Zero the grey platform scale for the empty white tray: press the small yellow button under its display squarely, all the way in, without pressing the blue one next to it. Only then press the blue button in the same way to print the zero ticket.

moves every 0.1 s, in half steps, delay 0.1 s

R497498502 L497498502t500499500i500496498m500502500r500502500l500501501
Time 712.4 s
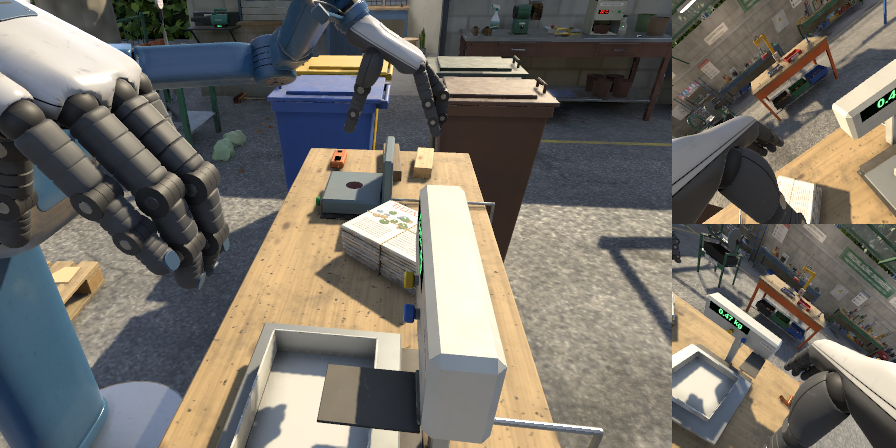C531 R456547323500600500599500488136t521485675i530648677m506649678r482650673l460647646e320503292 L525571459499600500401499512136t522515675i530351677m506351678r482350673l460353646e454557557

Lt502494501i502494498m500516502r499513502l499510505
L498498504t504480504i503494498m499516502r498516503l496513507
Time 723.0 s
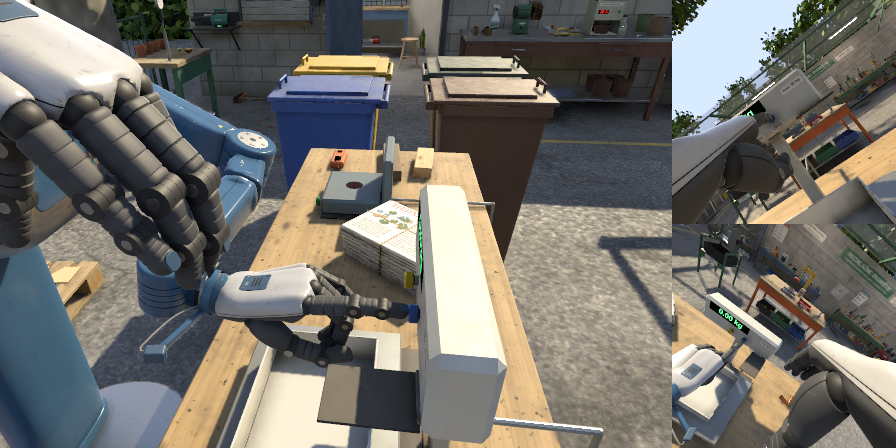C531 R456547323500600500599500488136t521485675i530648677m506649678r482650673l460647646e321502293 L499628366564576492424565509017t535410656i539296637m507446649r486449644l461394655e445598488

L455496509t487564520i490627534m499446528r496440528l500492500
L423492512t489554516i491619524m499452519l500490500e493510493
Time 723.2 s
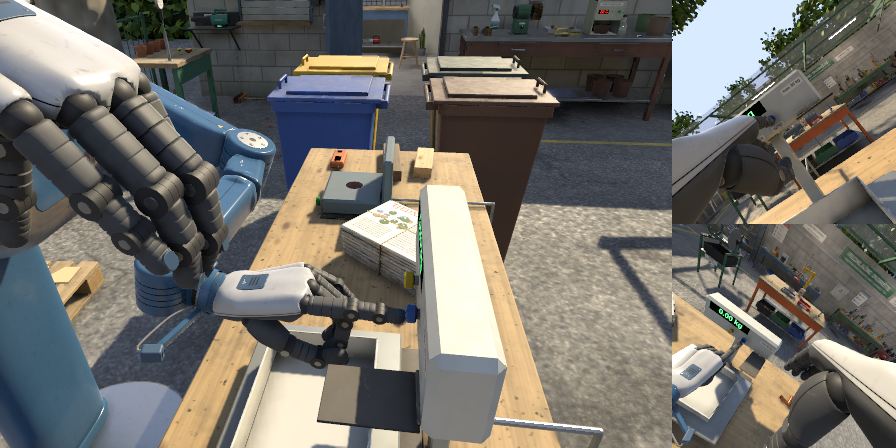C531 R456547323500600500599500488136t521484675i530648677m506649678r482650673l460647646e320502293 L497627366564576492424565509033t531430667i535324662m507427665r484429661l461392655e445598488

L399476512t494536504i497542503m499475506r499469505l500490500e494504487
L393458514t498523501i500477503m499482502r500483501l500489500e495496482
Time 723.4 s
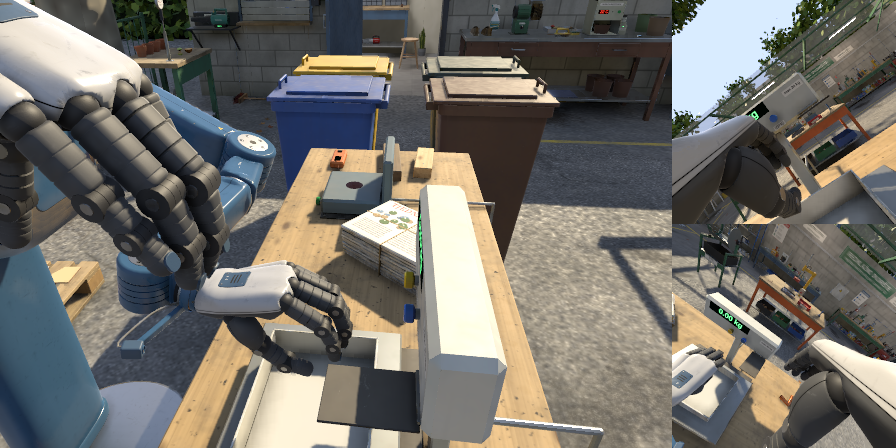C531 R456547323500600500599500488136t521485675i530648677m506649678r482650673l460647646e320502292 L489627367564576492424565509042t523468677i529415673m506394676r482392672l461385656e445599489

L397446513t499520500i501466505m500484502r500486500l500489499e496492476
L415446510t499516500i501474501m500485500r500488500l501493499e495492475
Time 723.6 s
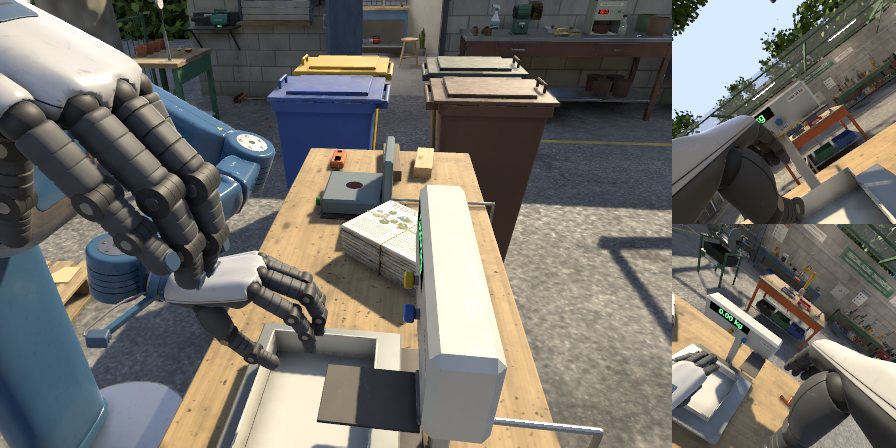C531 R456547323500600500599500488136t521485675i530648677m506649678r482650673l460647646e320502292 L478622369564576492424565509073t522482677i529391678m506384678r482382673l461377656e444599488

L437454507t500513500i500483500m500488500r500489500l501493498e495490475
L457464508t500512500i500485500m500488500r500489500l500491497e495492479
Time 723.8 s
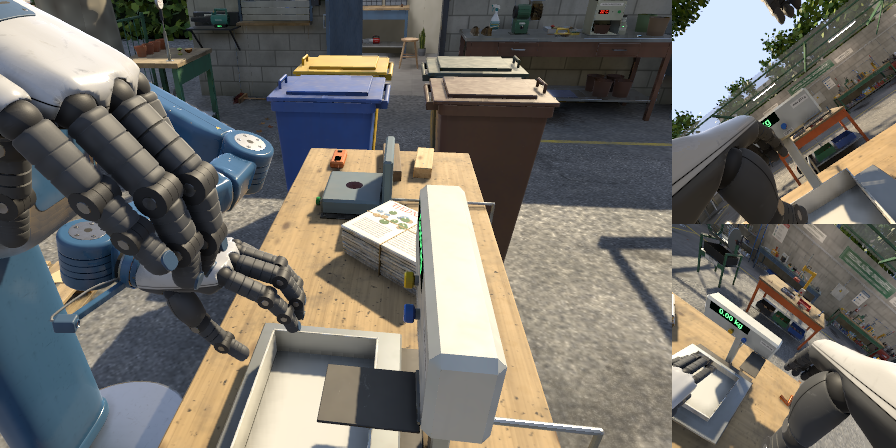C531 R455547323500600500599500488136t521485675i530648677m506649678r482650673l460647646e320502293 L470617369564576492424565509095t521492677i530377678m506375678r482374673l461372655e444598486

L475476505t500511500i500488500m500489500r500489500l499489496e499490484
L485486503t500511500i500489500m500489500r500489500l499490496
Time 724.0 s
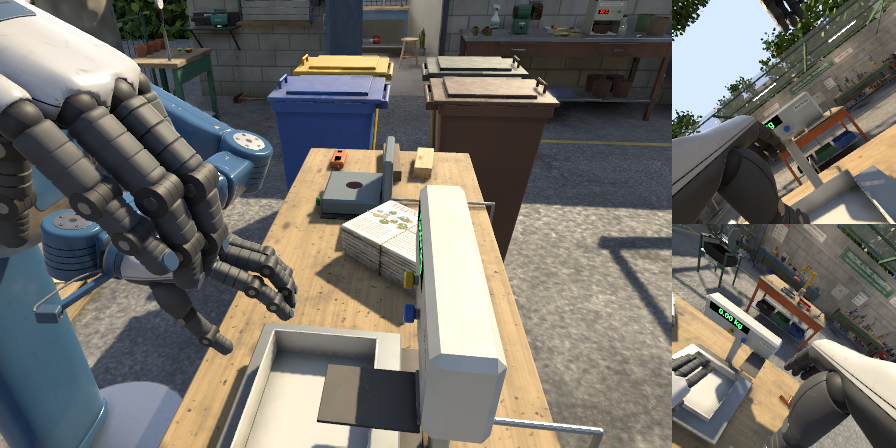C531 R456547323500600500599500488136t521485675i530648677m506649678r482650673l460647646e321502293 L467614370564577492424564509111t521500677i530367679m506367678r482367673l461367653e444597484

L492492503t500510500i500494501m500489500r500489500l500491495
Lt500510498i500494500m500489500r500490500l500492496
